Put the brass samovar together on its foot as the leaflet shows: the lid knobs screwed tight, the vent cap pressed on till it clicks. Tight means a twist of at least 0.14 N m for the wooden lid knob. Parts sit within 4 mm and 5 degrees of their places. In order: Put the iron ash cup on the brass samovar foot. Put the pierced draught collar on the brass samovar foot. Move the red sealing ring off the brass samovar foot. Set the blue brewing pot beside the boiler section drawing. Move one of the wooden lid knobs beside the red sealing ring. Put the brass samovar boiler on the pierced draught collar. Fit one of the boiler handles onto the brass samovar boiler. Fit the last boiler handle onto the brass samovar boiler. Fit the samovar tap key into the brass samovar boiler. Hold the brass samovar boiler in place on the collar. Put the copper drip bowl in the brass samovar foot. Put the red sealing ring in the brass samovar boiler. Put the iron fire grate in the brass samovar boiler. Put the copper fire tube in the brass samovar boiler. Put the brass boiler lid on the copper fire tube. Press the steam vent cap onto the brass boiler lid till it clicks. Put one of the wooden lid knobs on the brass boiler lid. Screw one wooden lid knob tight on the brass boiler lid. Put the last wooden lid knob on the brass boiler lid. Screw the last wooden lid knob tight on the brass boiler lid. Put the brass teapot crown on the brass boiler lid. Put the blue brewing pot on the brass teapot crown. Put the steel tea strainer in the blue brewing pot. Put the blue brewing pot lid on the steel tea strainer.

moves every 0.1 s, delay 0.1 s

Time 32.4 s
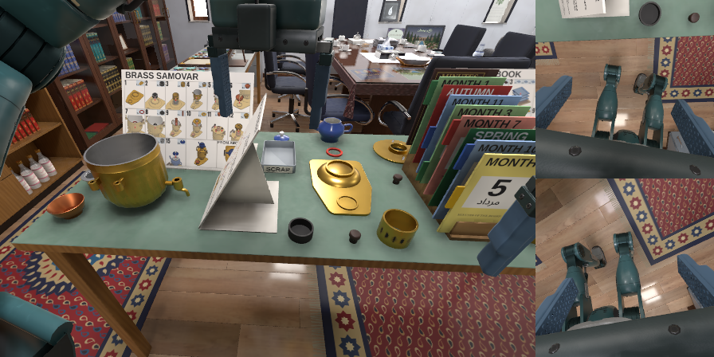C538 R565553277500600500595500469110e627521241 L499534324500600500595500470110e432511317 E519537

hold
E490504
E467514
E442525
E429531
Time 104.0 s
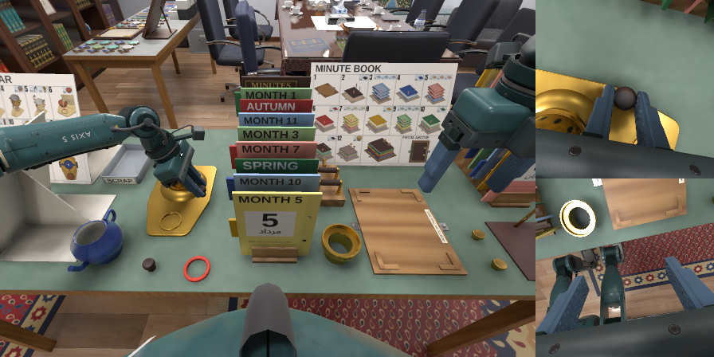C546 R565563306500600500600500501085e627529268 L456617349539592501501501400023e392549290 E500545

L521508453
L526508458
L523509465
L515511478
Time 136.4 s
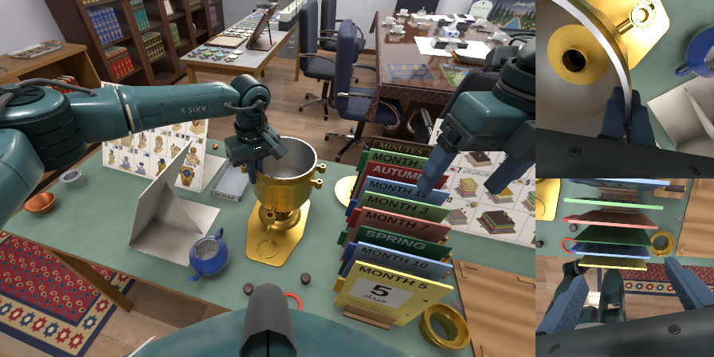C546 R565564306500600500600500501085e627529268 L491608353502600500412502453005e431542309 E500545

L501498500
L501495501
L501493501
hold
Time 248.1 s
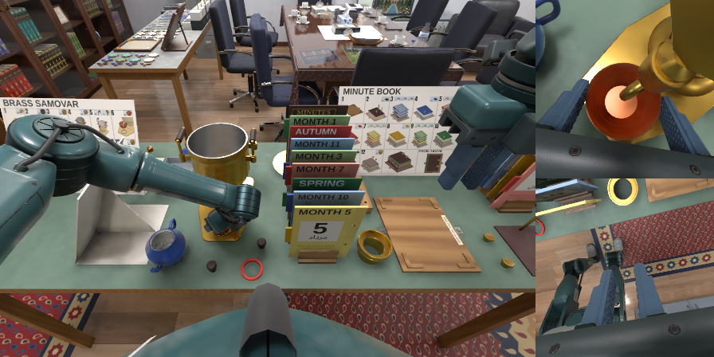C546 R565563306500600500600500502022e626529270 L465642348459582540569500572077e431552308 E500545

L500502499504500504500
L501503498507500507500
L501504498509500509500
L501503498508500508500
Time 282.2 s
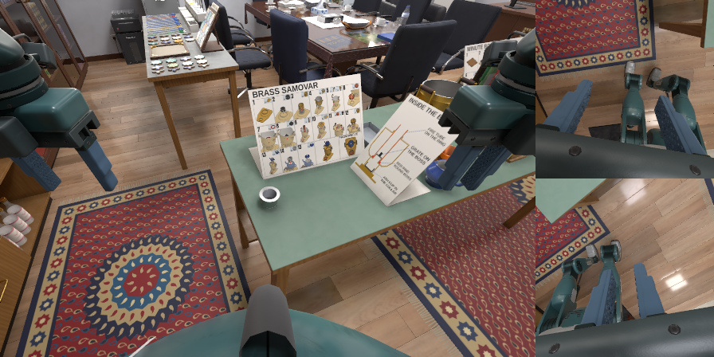C546 R565563306500600500600500502022e626529270 L435563305500600500600500501071e375528265 E500545

B502537444
B502538442
B502539441
B502540440
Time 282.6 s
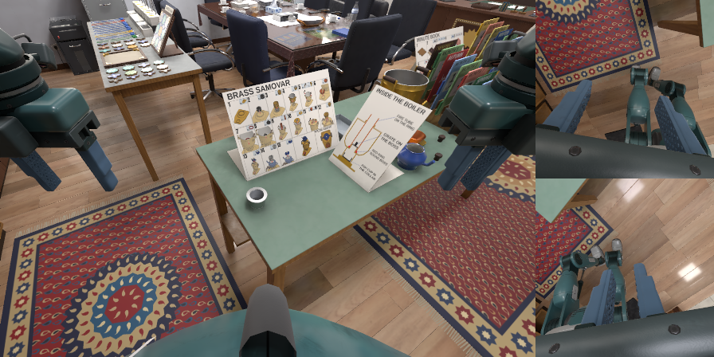C546 R565563306500600500600500502022e626529270 L435563305500600500600500501071e375528265 E500545

B502540439
B502540439
B502541438
B503541438
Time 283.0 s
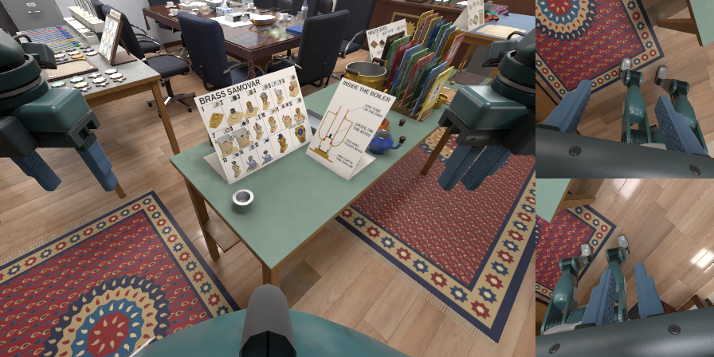C546 R565563306500600500600500502022e627529273 L435563305500600500600500501071e376528263 E500545

B503541438
B502541439
B502540439
B502540439
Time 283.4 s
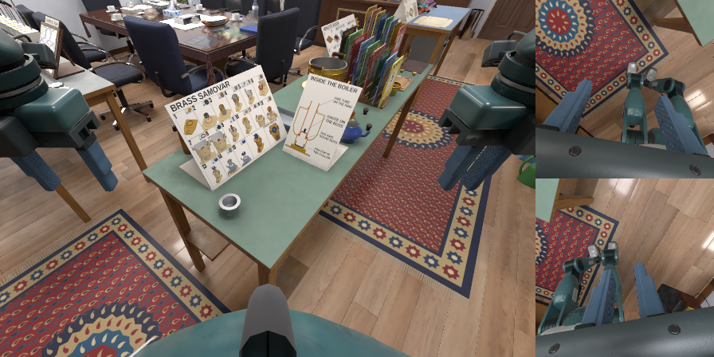C546 R565563306500600500600500502022e627529273 L435563305500600500600500501071e376528262 E500545

B502539440
B502539441
B502538443
B502537445
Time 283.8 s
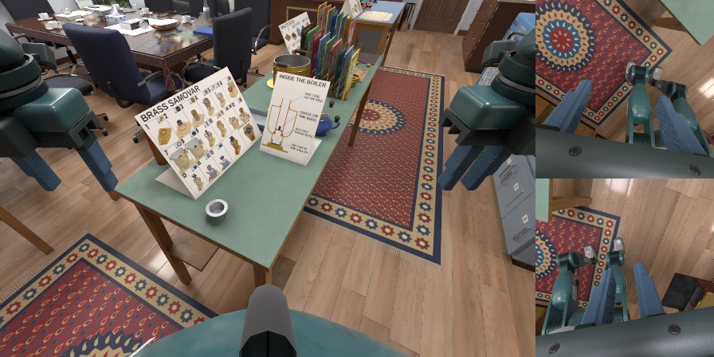C546 R565563306500600500600500502022e627529273 L435563305500600500600500501071e376528263 E500545

B502535447
B502534448
B501532450
B501531453
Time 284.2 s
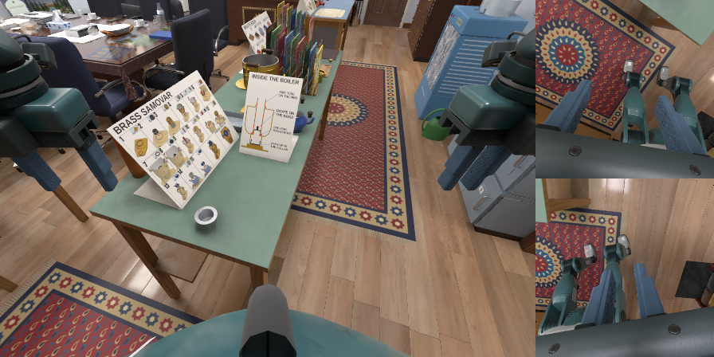C546 R565563306500600500600500502022e627529272 L435563305500600500600500501071e376528263 E500545

B501530455
B501528458
B501526460
B501524464
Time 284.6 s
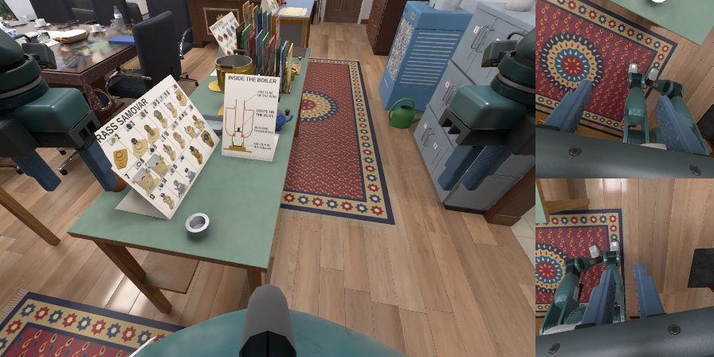C546 R565563306500600500600500502022e626529270 L435563305500600500600500501071e375528265 E500545

B501522466
B501520470
B500518473
B500516476
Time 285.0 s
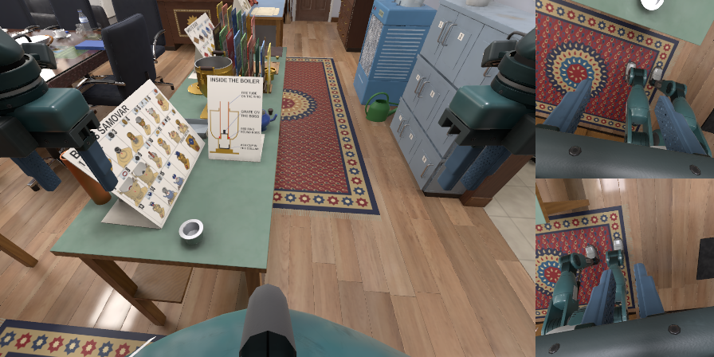C546 R565563306500600500600500502022e626529270 L435563305500600500600500501071e375528265 E500545

B500514479
B500511483
B500508487
B500506491
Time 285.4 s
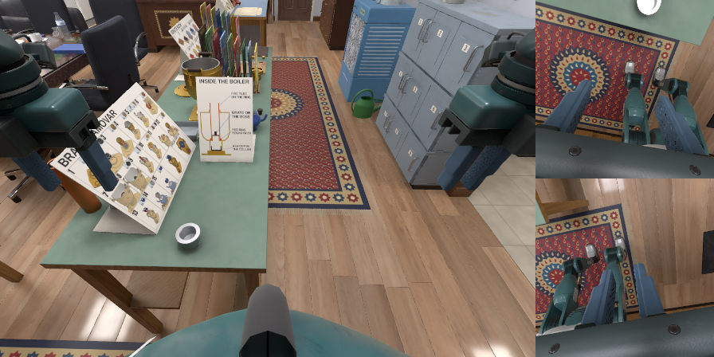C546 R565563306500600500600500502022e627529270 L435563305500600500600500501071e375528265 E500545

B500504494
hold
B500502500
B500504500
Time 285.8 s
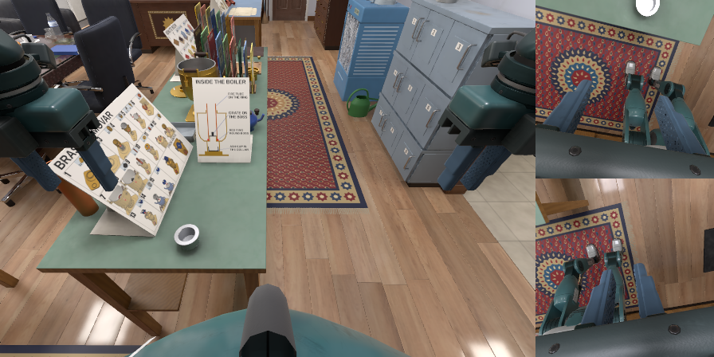C546 R565563306500600500600500502022e626529270 L435563305500600500600500501071e375528265 E500545

B500507500
B500510500
B500512500
B500515500
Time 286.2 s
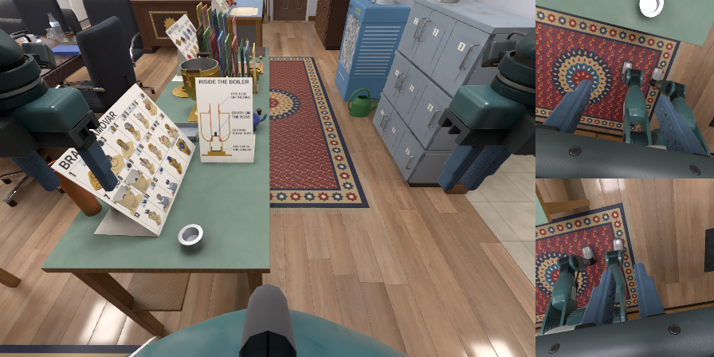C546 R565563306500600500600500502022e627529270 L435563305500600500600500501071e375528265 E500545

B500517500
B500520500
B500522500
B500525500
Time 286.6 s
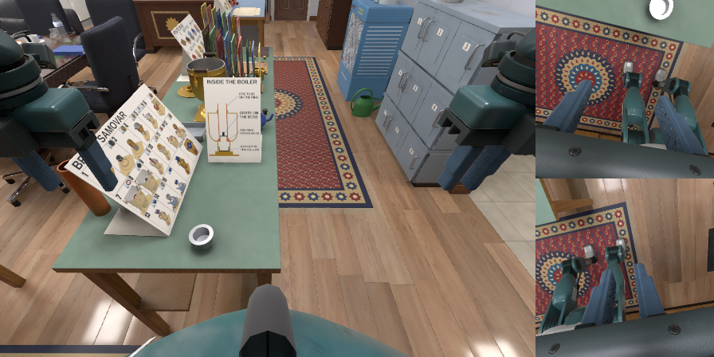C546 R565563306500600500600500502022e627529270 L435563305500600500600500501071e376528265 E500545

B500527500
B500529500
B500530500
B500532499
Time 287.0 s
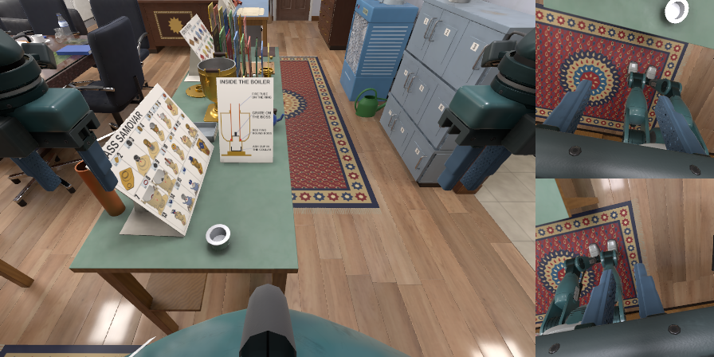C546 R565563306500600500600500502022e626529270 L435563305500600500600500501071e375528265 E500545

B500534499
B500536500
B500537500
B500538500
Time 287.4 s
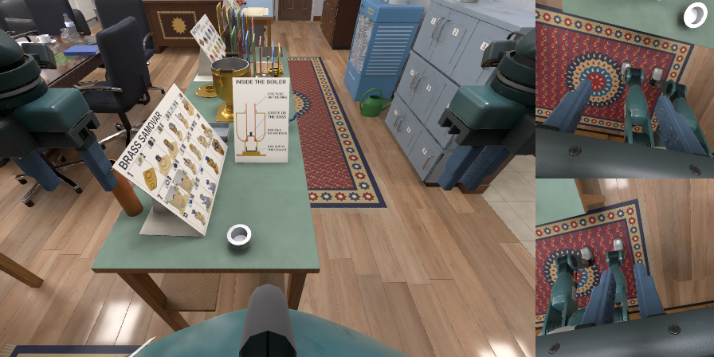C546 R565563306500600500600500502022e628529270 L435563305500600500600500501071e377528265 E500545

B500539500
B500539500
B500540500
B500540500
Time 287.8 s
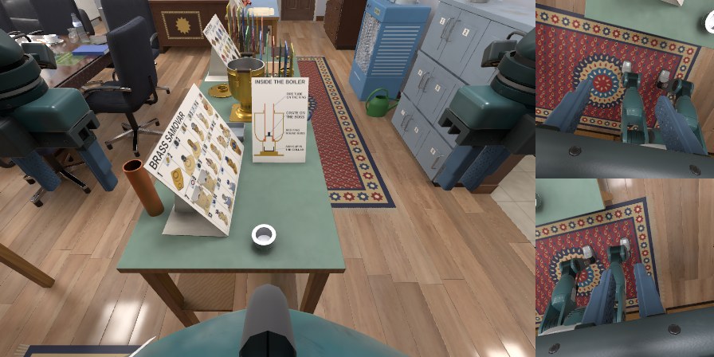C546 R565563306500600500600500502022e628529270 L435563305500600500600500501071e377528265 E500545

B500541500
B500541500
B500541500
B500540500
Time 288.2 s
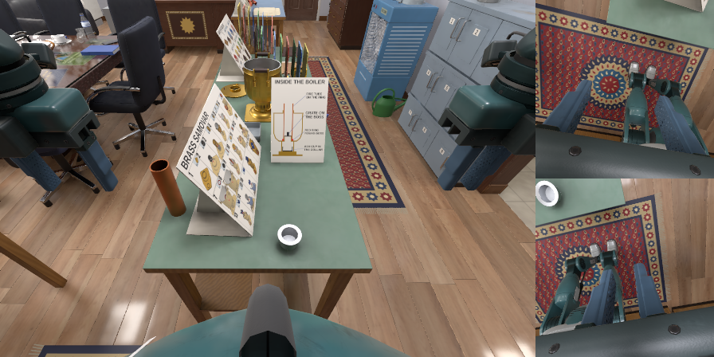C546 R565563306500600500600500502022e628529270 L435563305500600500600500501071e377528265 E500545

B500539500
B500538500
B500537499
B500536499
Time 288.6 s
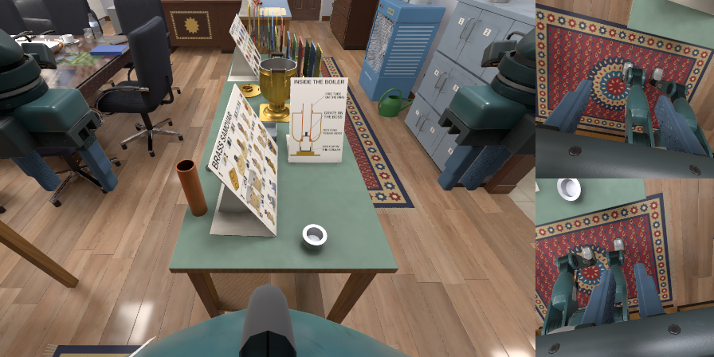C546 R565563306500600500600500502022e628529270 L435563305500600500600500501071e377528265 E500545

B500535500
B500534500
B500532500
B500530500
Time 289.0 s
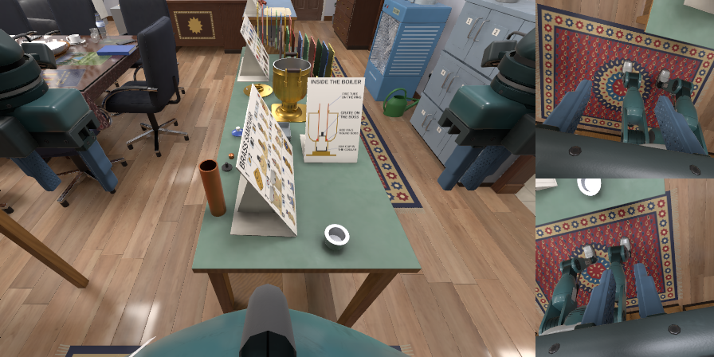C546 R565563306500600500600500502022e628529270 L435563305500600500600500501071e377528265 E500545

B500527500
B500525500
B500523500
B500522500
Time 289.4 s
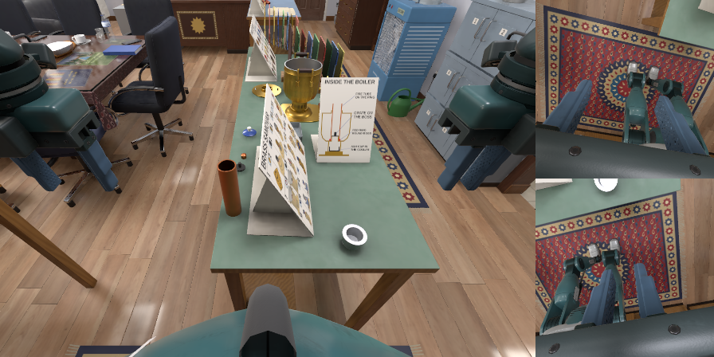C546 R565563306500600500600500502022e628529270 L435563305500600500600500501071e376528265 E500545

B500519500
B500516500
B500514500
B500511500
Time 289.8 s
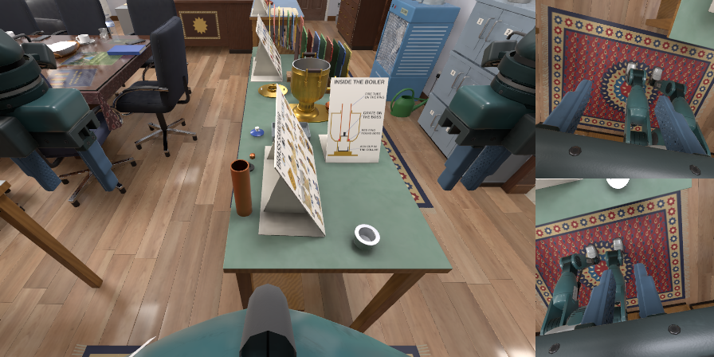C546 R565563306500600500600500502022e627529270 L435563305500600500600500501071e376528265 E500545

B500508500
B500505500
hold
hold
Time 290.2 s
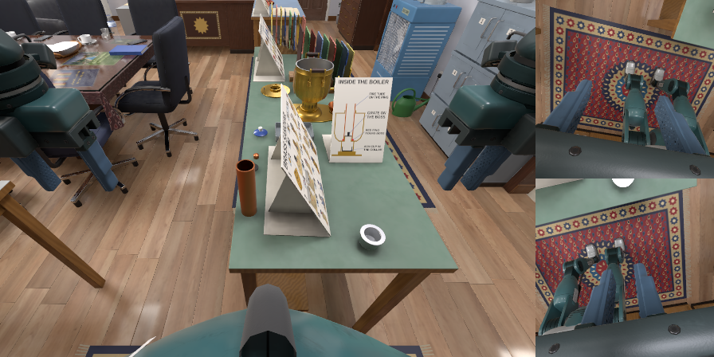C546 R565563306500600500600500502022e626529270 L435563305500600500600500501071e375528265 E500545

hold
B501503500
B504509500
B507517500
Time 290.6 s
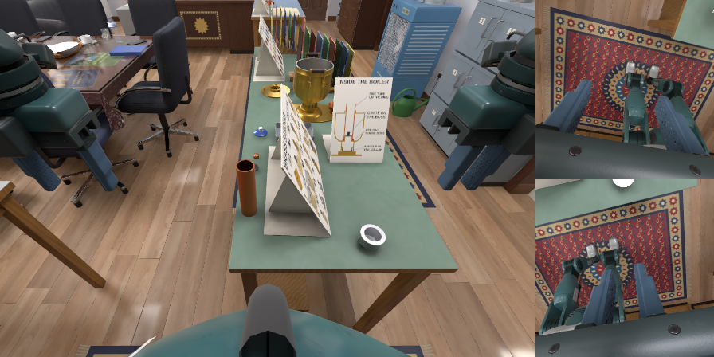C545 R564563306500600500600500502022e626529270 L435563305500600501600500501071e375528265 E500545

B511524501
B513529501
B514532501
B514532501
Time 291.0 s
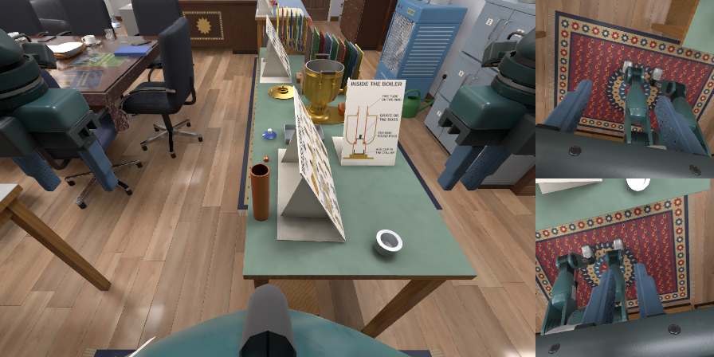C546 R565563306500600500600500502022e628529269 L435563305500600500600500501071e377528265 E500545

B513530501
B511526500
B508519500
B505512500
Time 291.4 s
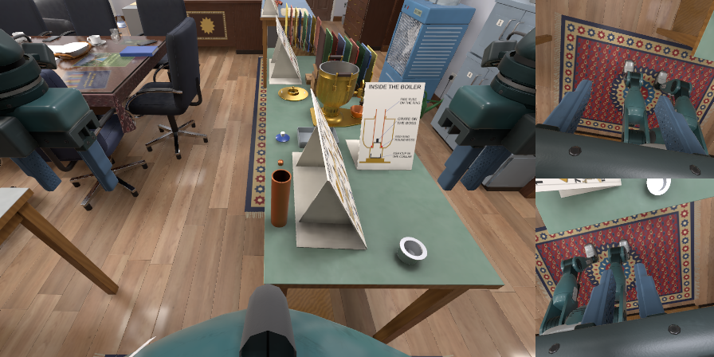C546 R565563306500600500600500502022e628529269 L435563305500600500600500501071e376528265 E500545

hold
B500502498
B500503494
B500506489
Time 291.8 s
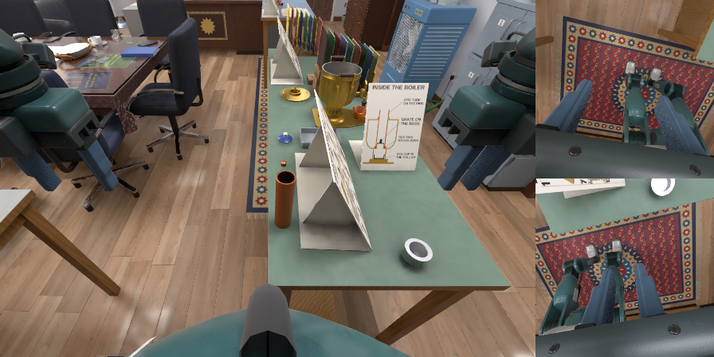C546 R565563306500600500600500502022e626529270 L435563305500600500600500501071e375528265 E500545

B500509485
B500513481
B501515477
B501517473
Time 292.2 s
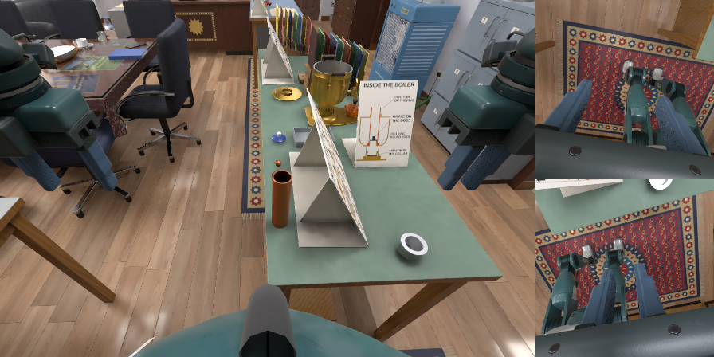C546 R565563306500600500600500502022e626529271 L435563305500600500600500501071e375528264 E500545

B501519470
B500522466
B501524462
B501526459
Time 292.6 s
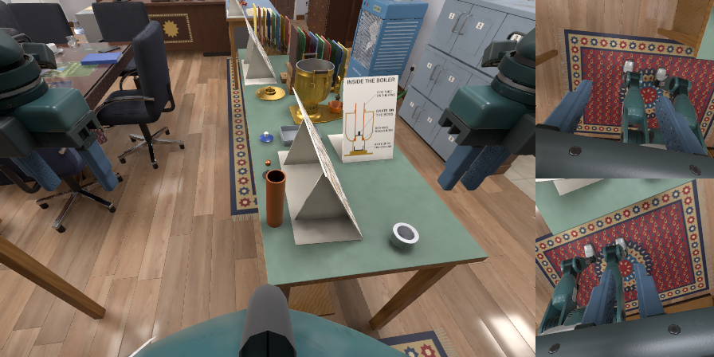C546 R565563306500600500600500502022e627529272 L435563305500600500600500501071e375528264 E500545

B501527456
B501529453
B502531450
B502533447
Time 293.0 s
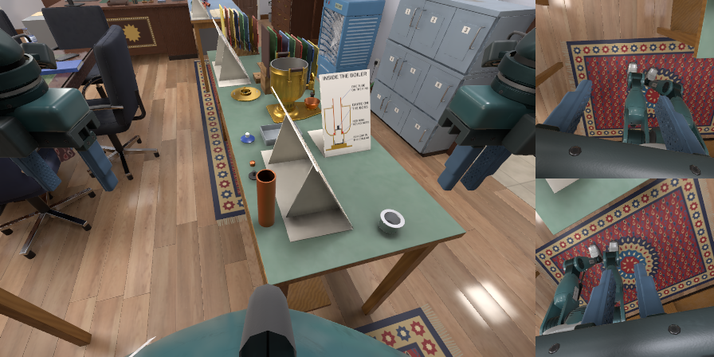C546 R565563306500600500600500502022e627529272 L435563305500600500600500501071e376528263 E500545

B502534445
B501536443
B502537441
B502538439
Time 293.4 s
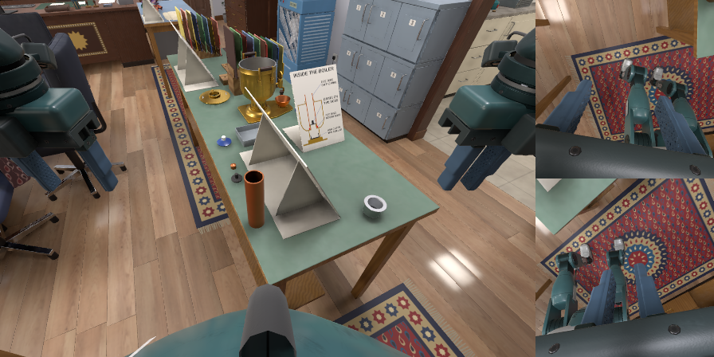C546 R565563306500600500600500502022e627529273 L435563305500600500600500501071e376528263 E500545

B502539438
B502539437
B503540436
B503540435
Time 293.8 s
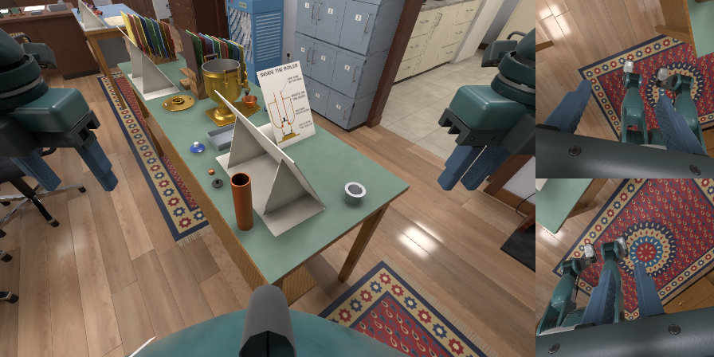C545 R565563306500600500600500502022e627529273 L435563305500600500600500501071e376528263 E500545

B502541435
B502541435
B502541435
B503540435
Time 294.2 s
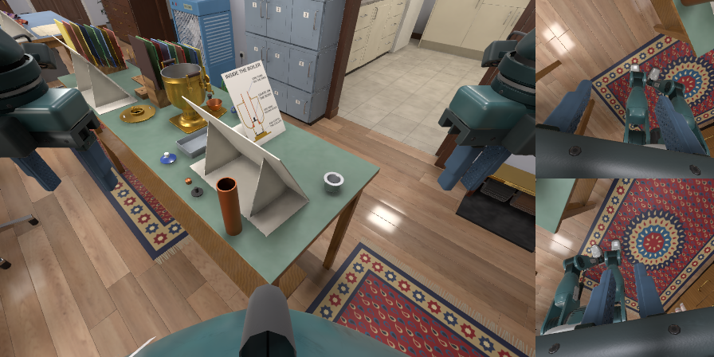C545 R565563306500600500600500502022e627529273 L435563305500600500600500501071e376528263 E500545

B503540436
B502539437
B502539438
B502538439
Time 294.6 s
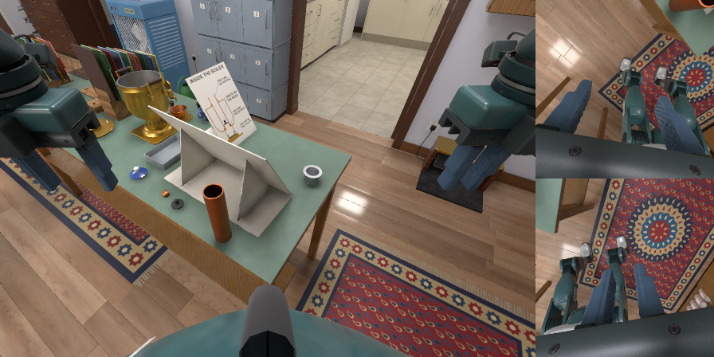C546 R565563306500600500600500502022e627529273 L435563305500600500600500501071e376528263 E500545

B502537441
B502535443
B502534445
B501533448
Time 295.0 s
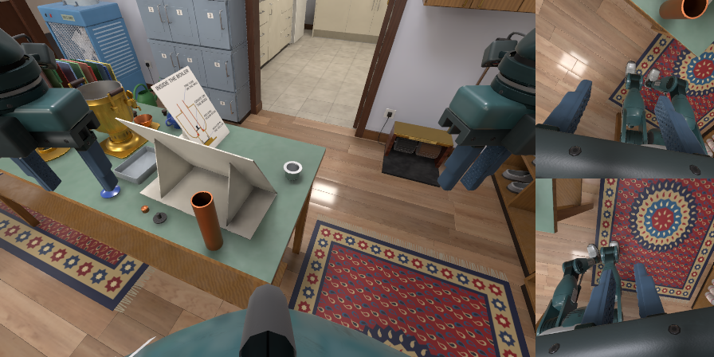C546 R565563306500600500600500502022e627529273 L435563305500600500600500501071e376528263 E500545

B501531451
B501529453
B501527456
B501525459
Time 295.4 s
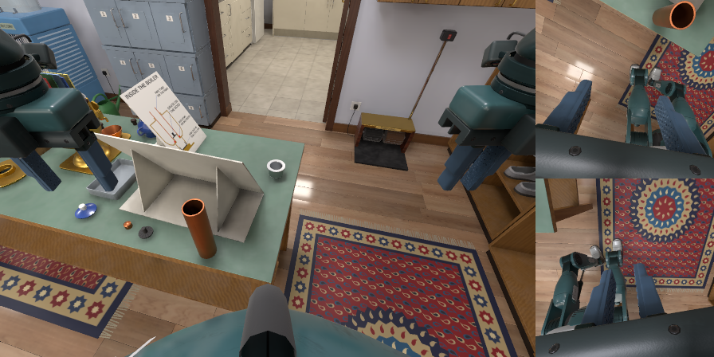C546 R565563306500600500600500502022e627529272 L435563305500600500600500501071e376528263 E500545

B501523463
B501521467
B501519470
B500516474
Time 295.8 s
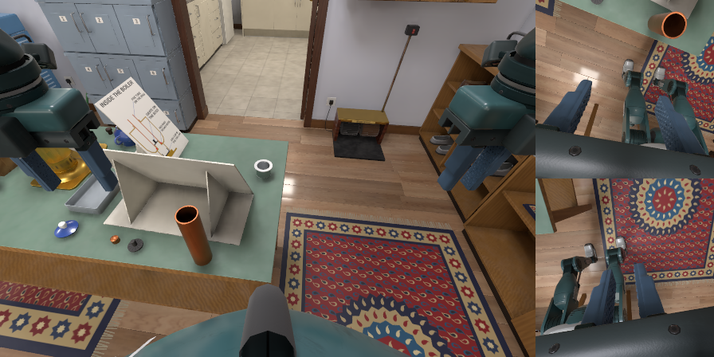C546 R565563306500600500600500502022e627529271 L435563305500600500600500501071e376528264 E500545

B500514478
B500511482
B500509485
B500506490
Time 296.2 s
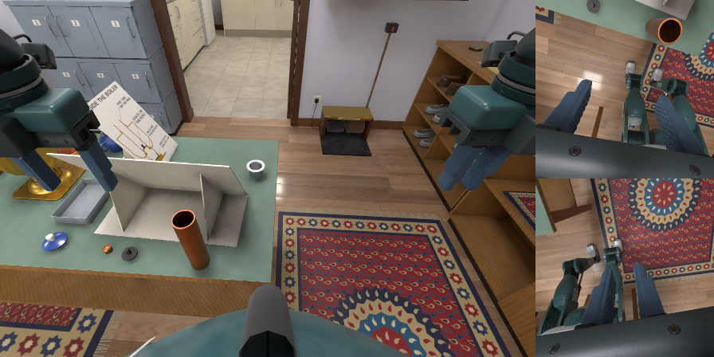C546 R565563306500600500600500502022e626529270 L435563305500600500600500501071e375528265 E500545

B500504494
hold
B500502499
B500505498
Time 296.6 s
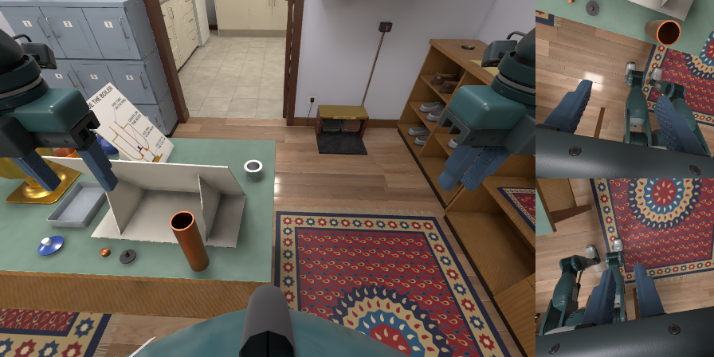C546 R565563306500600500600500502022e626529270 L435563305500600500600500501071e375528265 E500545

B499509497
B498512495
B498515494
B498518493
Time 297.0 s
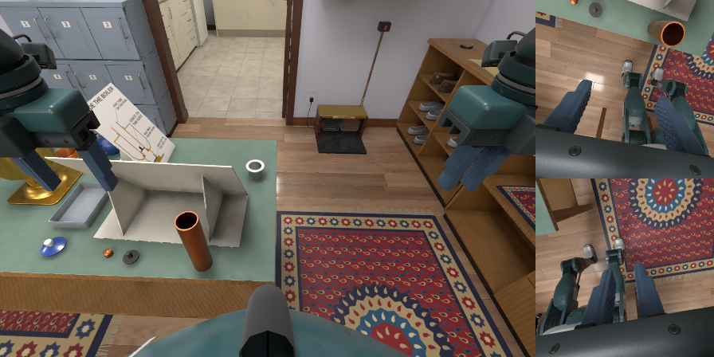C546 R565563306500600500600500502022e627529270 L435563305500600500600500501071e376528265 E500545

B498520492
B497523491
B497526489
B497528488
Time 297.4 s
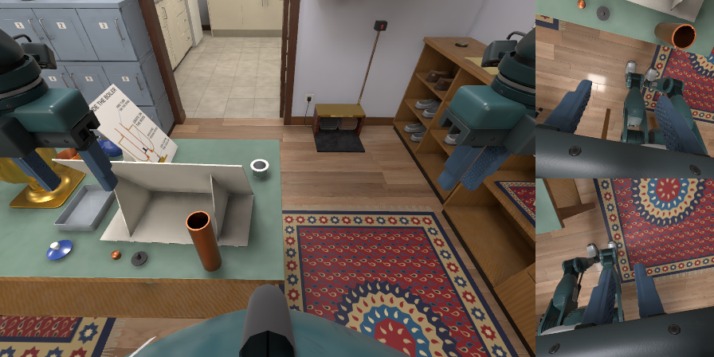C546 R565563306500600500600500502022e627529271 L435563305500600500600500501071e376528265 E500545

B497530488
B496532487
B496534486
B496536486
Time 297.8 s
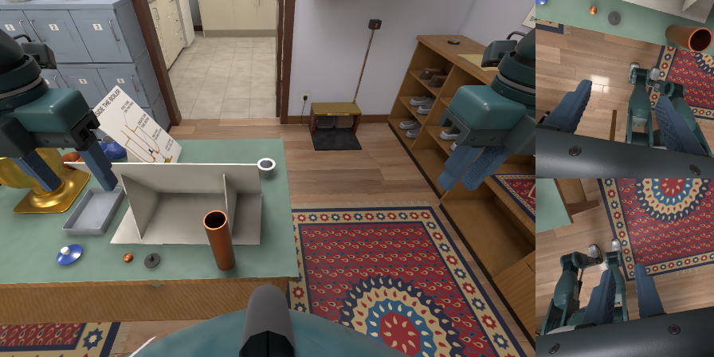C546 R565563306500600500600500502022e628529271 L435563305500600500600500501071e376528265 E500545

B496537485
B496538485
B496539484
B496540484
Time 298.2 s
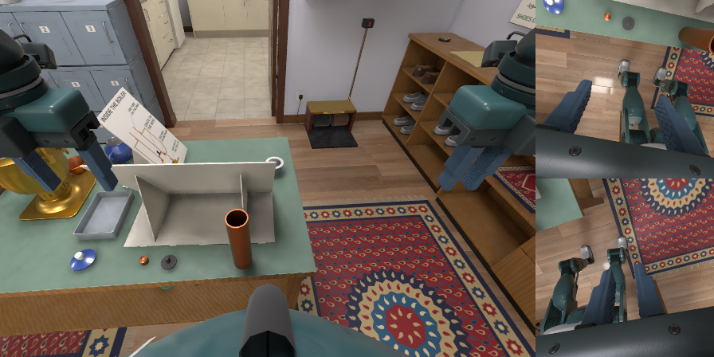C546 R565563306500600500600500502022e628529271 L435563305500600500600500501071e377528265 E500545

B496540484
B495540484
B495540484
B496540484
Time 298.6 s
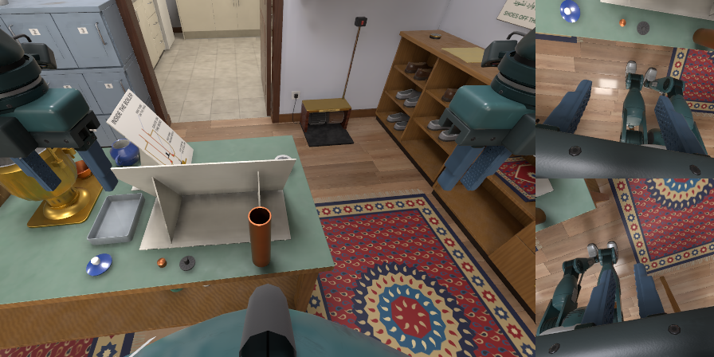C546 R565563306500600500600500502022e628529271 L435563305500600500600500501071e377528265 E500545

B496539484
B496538484
B496536485
B496535486
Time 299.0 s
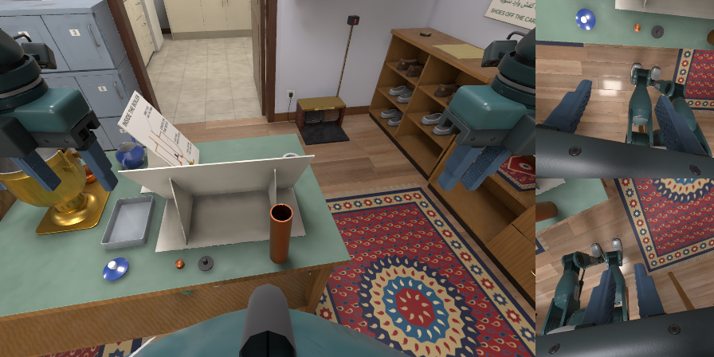C546 R565563306500600500600500502022e628529271 L435563305500600500600500501071e377528265 E500545

B496534487
B496532487
B497529488
B497527489
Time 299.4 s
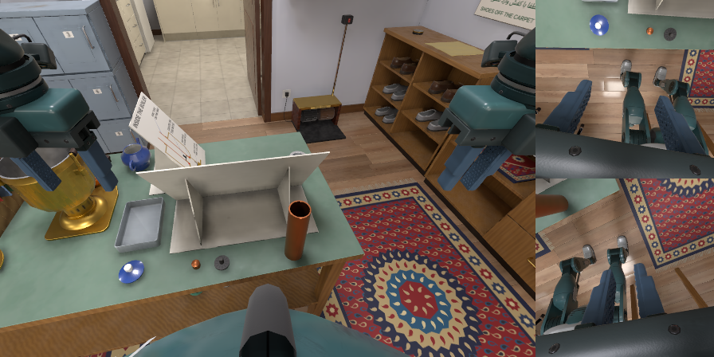C546 R565563306500600500600500502022e626529270 L435563305500600500600500501071e375528266 E500545

B497525490
B497522491
B498519492
B498516493
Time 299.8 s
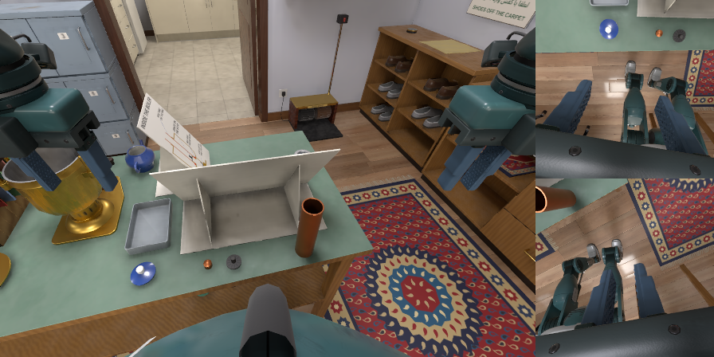C546 R565563306500600500600500502022e627529271 L435563305500600500600500501071e376528265 E500545

B499514495
B499511496
B499507497
B499504498
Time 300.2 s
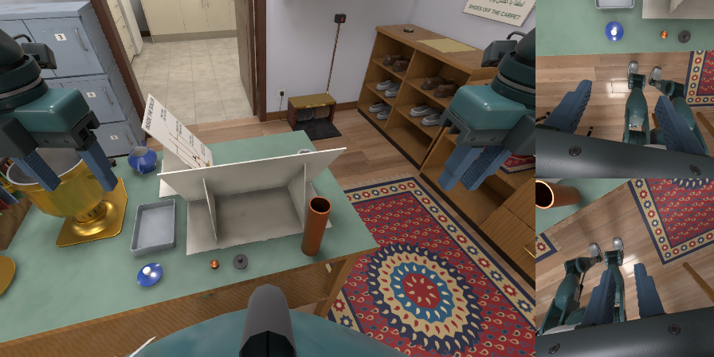C546 R565563306500600500600500502022e627529270 L435563305500600500600500501071e375528265 E500545

hold
hold
hold
L503505501500500500503
L507511502500501500495
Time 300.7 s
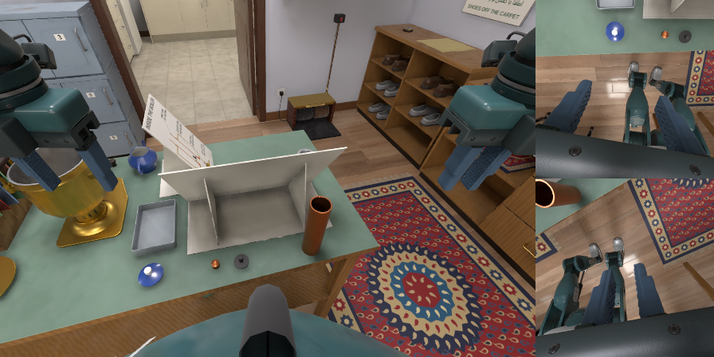C546 R565563306500600500600500502022e626529270 L435563305500600500600500501071e375528265 E500545

L514521505
L519529507500502500494
L524537509500502500500
L526540510500502500496
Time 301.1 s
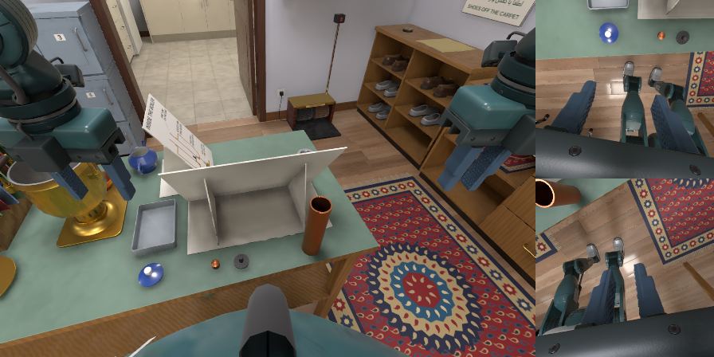C546 R565563306500600500600500502022e626529270 L441571307500600500600500499061e377530270 E500545

L528542510500502500500
L528542510500502500496e519511526
L527542510500502499500e520512524
L527542510501502499495
